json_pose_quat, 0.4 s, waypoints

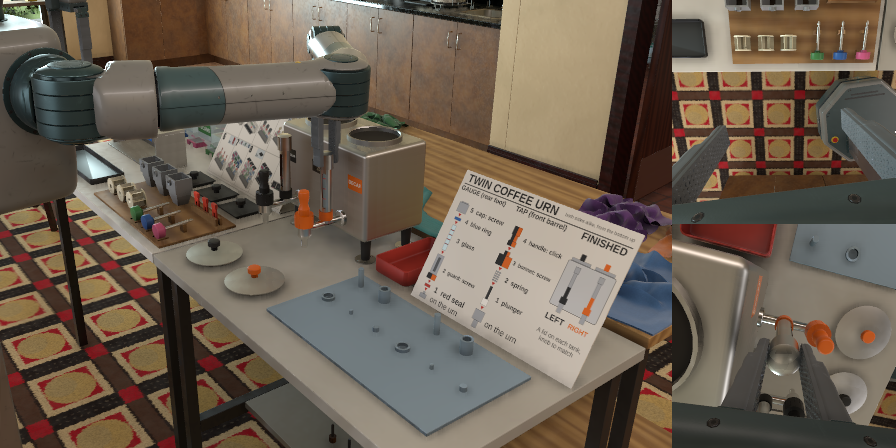R 687 -152 258, 0 0 -100, -100 4 0, 34. L 420 473 431, 0 0 -100, 0 -100 0, 128. Base. Camera -402 -1267 790, 65 64 -41, 71 -71 1
{"right": {"position": [0.687, -0.152, 0.258], "rotation": [0.001, 0.691, -0.723, 0.000], "gripper": 0.034}, "left": {"position": [0.420, 0.473, 0.431], "rotation": [0.000, 1.000, 0.001, -0.001], "gripper": 0.128}, "base": [0.000, 0.000, 0.000]}

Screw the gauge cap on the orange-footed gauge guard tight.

{"right": {"position": [0.687, -0.151, 0.258], "rotation": [0.001, 0.250, -0.968, 0.001], "gripper": 0.000}}
